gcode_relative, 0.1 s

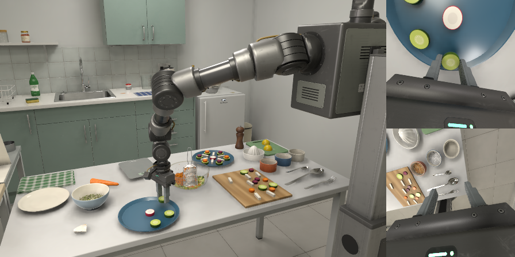R 499 -259 372, 0 0 -100, -3 -100 0, 60. L 388 566 43, 0 0 -100, 95 32 0, 37. Base. Camera -655 866 665, 88 -37 -29, -39 -92 -1

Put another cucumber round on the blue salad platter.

T2 G91 G1 X-0.2 Y0.2 Z-7.1 A0.0 B0.0 C0.0 S33.9
